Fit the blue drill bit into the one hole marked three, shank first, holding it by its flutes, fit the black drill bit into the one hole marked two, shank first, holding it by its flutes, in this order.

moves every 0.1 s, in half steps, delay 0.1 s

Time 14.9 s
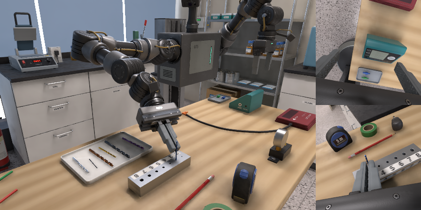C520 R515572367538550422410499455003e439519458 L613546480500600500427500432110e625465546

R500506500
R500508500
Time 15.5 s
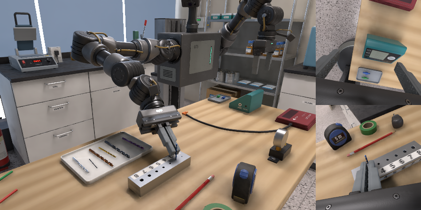C520 R515574367538550422411499455003e439519457 L613546480500600500427500432110e625465546

hold
R500504500
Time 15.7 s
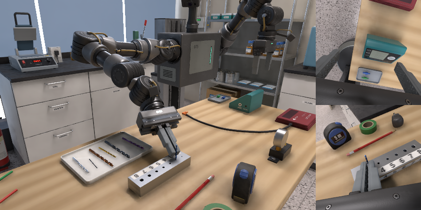C520 R515574367538550422411499455003e439520457 L613546480500600500427500432110e625465546

R500502500
hold
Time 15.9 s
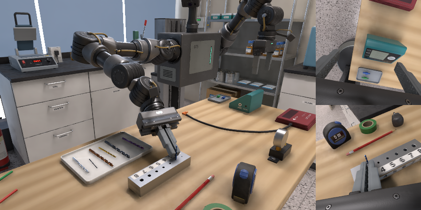C520 R515575367538550422411499455003e439520457 L613546480500600500427500432110e625465546

hold
R500502500500500500510
R500502500500500500508
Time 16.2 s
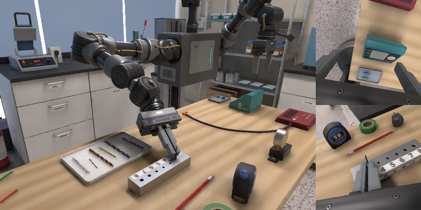C520 R515575367538550422410499455003e439520457 L613546480500600500427500432110e625465546

hold
hold
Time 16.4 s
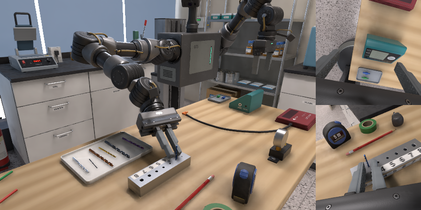C520 R515575367538550422411499455013e439520457 L613546480500600500427500432110e625465546

hold
hold
hold
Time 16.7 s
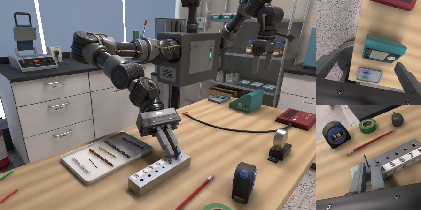C520 R515575367538550422410499455011e439520457 L613546480500600500427500432110e625465546

hold
R498496505
R495492510501500502500
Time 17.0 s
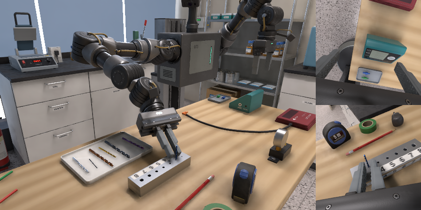C520 R515575367538550422410499455011e439520457 L613546480500600500427500432110e625465546

R492484518503500503500
R488478524505500502500
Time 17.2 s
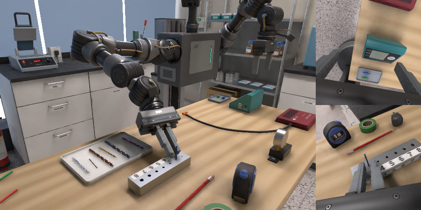C520 R514574369538550422411499455011e439519458 L613546480500600500427500432110e625465546

R479476523508498505500
R470482518514496510500
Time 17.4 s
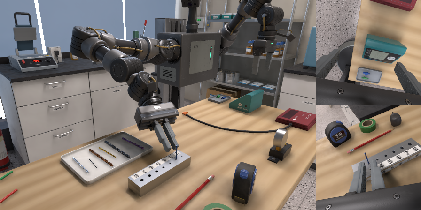C520 R513572371538552423411499455011e438515459 L613546480500600500427500432110e625465546

R462488506522496513500
R452492499528494517500
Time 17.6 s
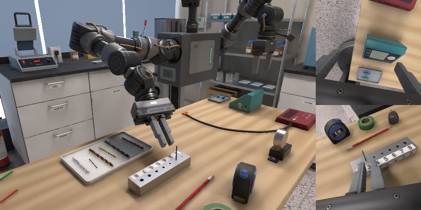C520 R510570372537557427411498454011e438512461 L613546480500600500427500432110e625465546

R447496494531494520500
R446496492531494520500
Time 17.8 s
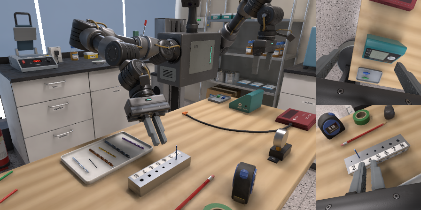C520 R505570372534567434413497452011e438509461 L613546480500600500427500432110e625465546

R446496492533494520500
R444496493533494520500e536468476
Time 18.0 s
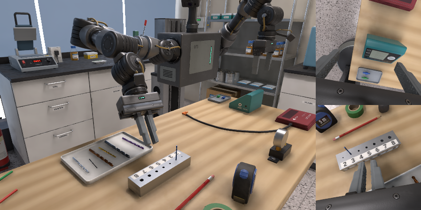C520 R499569371531576442414496449011e439508460 L613546480500600500427500432110e625465546

R442498494533494520500
R442498494532494522505
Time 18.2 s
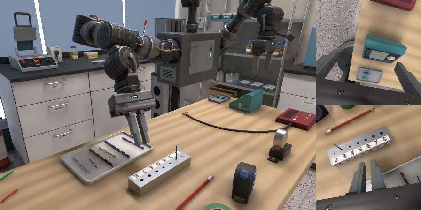C520 R493569370526584452415497447011e443506458 L613546480500600500427500432110e625465546

R445500495532494522500
R445504495531494520508
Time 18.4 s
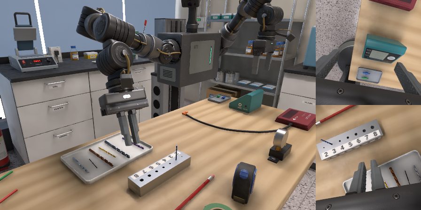C520 R489569370522589460416497445011e448500455 L613546480500600500427500432110e625466546

R442508494531494520500
R440508493533494520503
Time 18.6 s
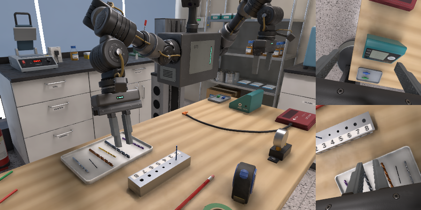C520 R482570369515595473418497443019e457495451 L613546480500600500427500432110e625466546

R442506494534494522500
R445506495531494520500
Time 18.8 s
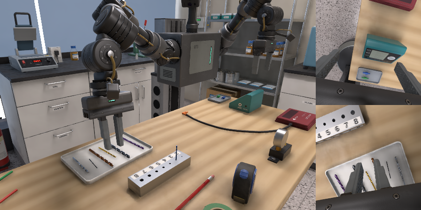C520 R477570369511598481419498441022e467492446 L613546480500600500427500432110e625466546

R454508496526496518500
R461510498523496517500
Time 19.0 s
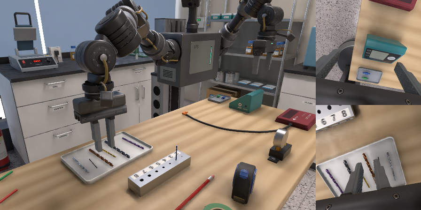C520 R471571368503600495421499439022e479494440 L613546480500600500427500432110e625466546

R476510498518496513500
R489510500511498507503
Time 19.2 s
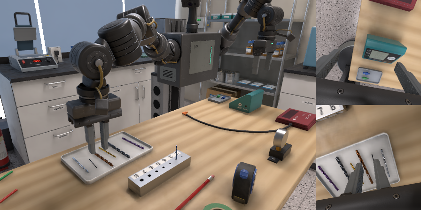C520 R467572368497600503422499438022e487500435 L613546480500600500427500432110e625466546

hold
R499500503501500502500
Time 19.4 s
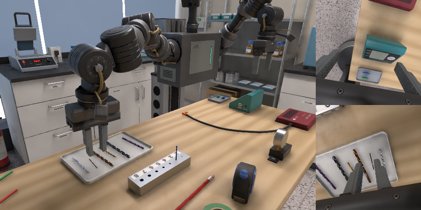C520 R467573367495600506422500437025e490504433 L613546480500600500427500432110e625466546

hold
hold
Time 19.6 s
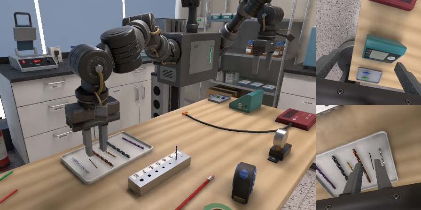C520 R466573368495600506422500437025e491505433 L613546480500600500427500432110e625466546

hold
hold
hold
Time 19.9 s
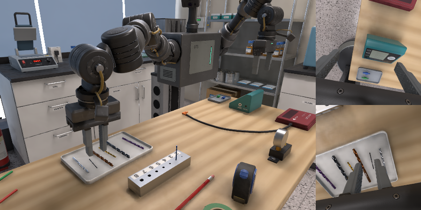C520 R467573368495600506422500437025e491504433 L613546480500600500427500432110e625466546

R496510501503500501497
R491520503506500504496
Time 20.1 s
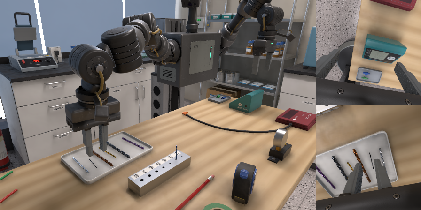C520 R467573368495600506422500437025e491504433 L613546480500600500427500432110e625466546

R487534505511500507500e512528491
R487538505512500508497e507530491
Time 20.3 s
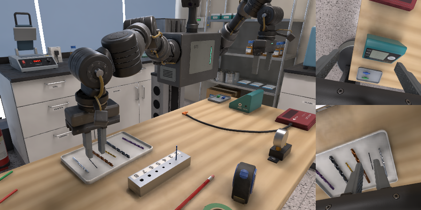C520 R465576368493599509422500437021e491507432 L613546480500600500427500432110e625466546

R491536503e504522494
R494528502503500503497e499512498
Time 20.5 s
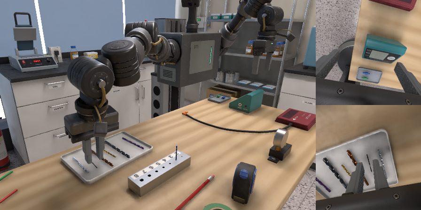C520 R464580369490599513422501437018e492510431 L613546480500600500427500432110e625465546

R499518503
R501510502500500500497
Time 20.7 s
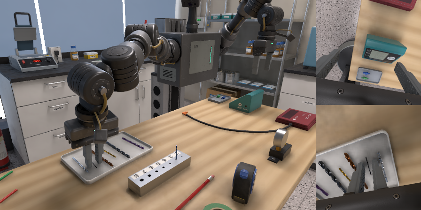C520 R464583369489598514422500437015e492511431 L613546480500600500427500432110e625465546

R502504499
hold
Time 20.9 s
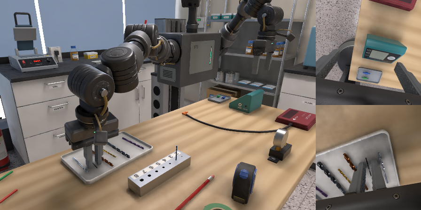C520 R464583369489598514422500437013e492511431 L613546480500600500427500432110e625466546

hold
R500502500500500500497
hold
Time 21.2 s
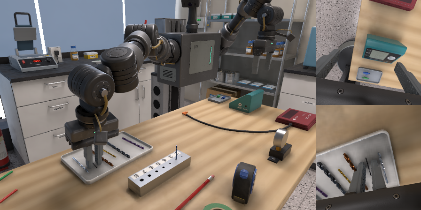C520 R464583369489599513422500437013e492511431 L613546480500600500427500432110e625466546

R500502500500500500497
hold
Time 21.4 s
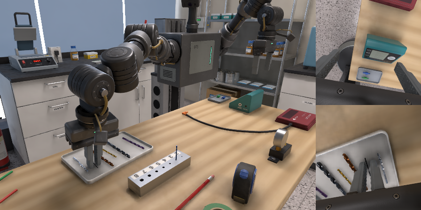C520 R464583369489599513422500437009e492511431 L613546480500600500427500432110e625466546

R500502500500500500497
hold
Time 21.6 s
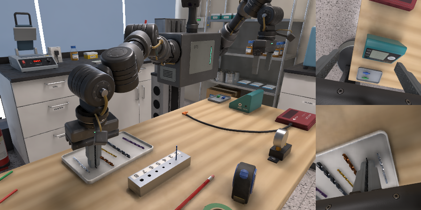C520 R464583369489599513422500437003e492511431 L613546480500600500427500432110e625466546

hold
R500496500
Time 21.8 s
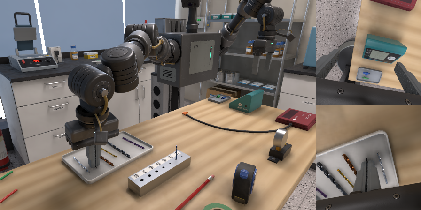C520 R464583369489599513422500437001e492511431 L613546480500600500427500432110e625466546

R501488502
R505476509
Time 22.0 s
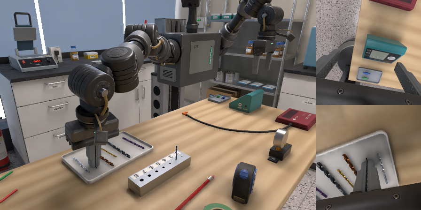C520 R464583369489599513422500437001e492511431 L613546480500600500427500432110e625466546

R509470518
R518474538500496500500
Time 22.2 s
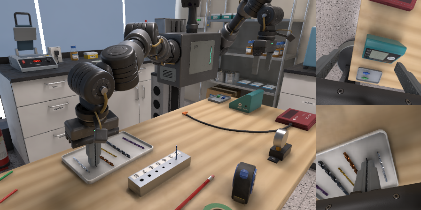C520 R464581369489599513422500437001e492509431 L613546480500600500427500432110e625466546

R526486559500494500500
R534494573500492500500
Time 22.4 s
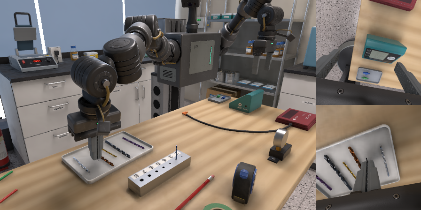C520 R465578372489599513423500437001e492503433 L613546480500600500427500432110e625466546

R535496577500492500500
R538498578500492500500
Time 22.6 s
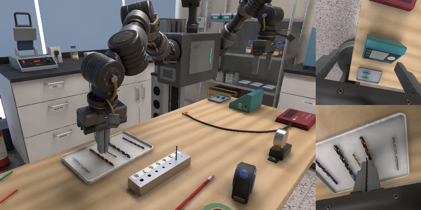C520 R469578379489599512424500435001e488493437 L613546480500600500427500432110e625466546

R535500572502494499500e464446541
R525510557502496499500
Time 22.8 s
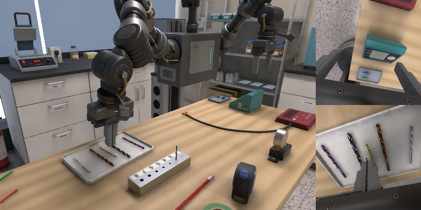C520 R472578387489599512426500432001e483486442 L613546480500600500427500432110e625466546

R517518539
R509524518500498500500
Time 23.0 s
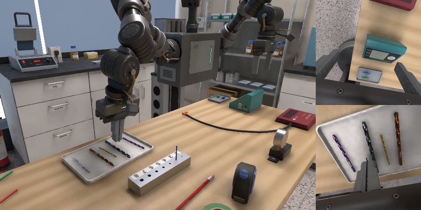C520 R475578393489599512427500431001e480482445 L613546480500600500427500432110e625466546

R504524505
R501518502
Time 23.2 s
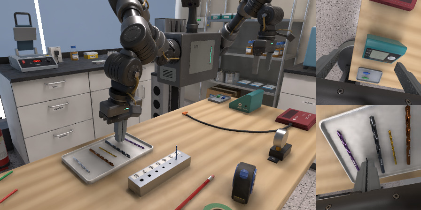C520 R476580395488599512428500431001e479482446 L613546480500600500427500432110e625466546

R501510502
hold
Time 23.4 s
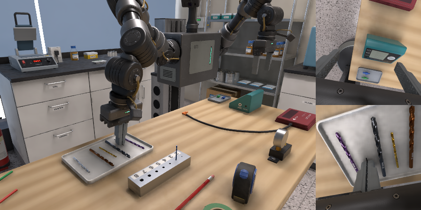C520 R476583395488599512428500431001e478483446 L613546480500600500427500432110e625466546

hold
hold
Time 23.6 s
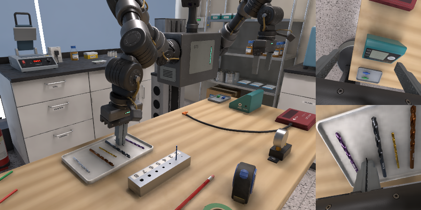C520 R476583395488599512428500431001e478484445 L613546480500600500427500432110e625465546

R500502500502500499510
hold
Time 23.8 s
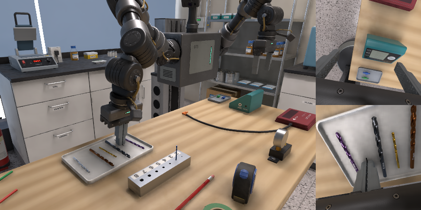C520 R476583395488599512428500431001e478484445 L613546480500600500427500432110e625465546

hold
R497502499
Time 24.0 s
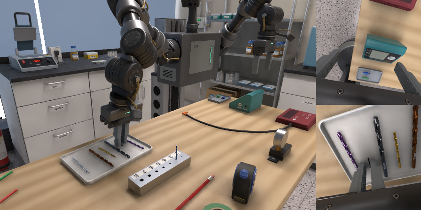C520 R476583395489599512428501431011e478484445 L613546480500600500427500432110e625465546

hold
R497498499501500504500
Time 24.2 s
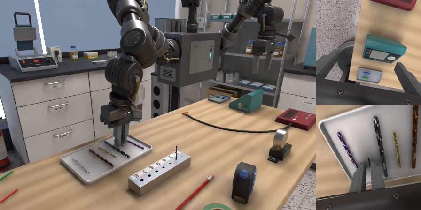C520 R476583395489599512428501431011e478484445 L613546480500600500427500432110e625466546

R500496500505500507500
R500494500514500514500
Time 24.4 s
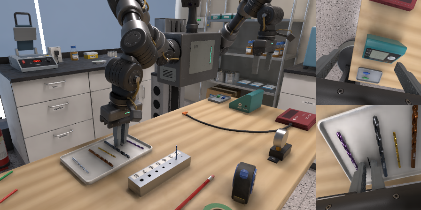C520 R476583395487598513428500431011e479484445 L613546480500600500427500432110e625466546

R500492500523500521500
R502494499527500526500
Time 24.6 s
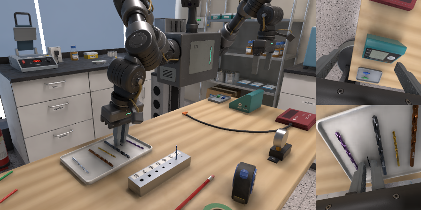C520 R476582395482597518428500431011e484484443 L613546480500600500427500432110e625466546

R502496499528500528500
R502500499527500526500
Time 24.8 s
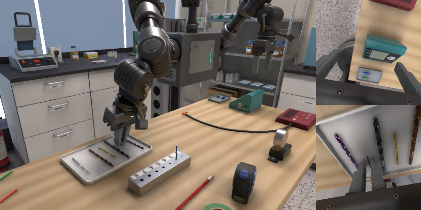C520 R476582395474592527428500431011e495487439 L613546480500600500427500432110e625465546

R502500499524500523500
R502502499516500515500
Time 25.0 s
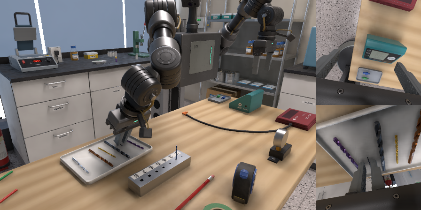C520 R476582395466587536428500431011e506493435 L613546480500600500427500432110e625465546

R500504500507500508500
R498504501
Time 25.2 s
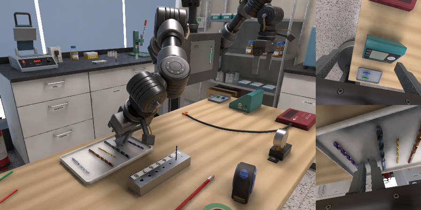C520 R477582395461583540428500431011e513499433 L613546480500600500427500432110e625465546

hold
hold
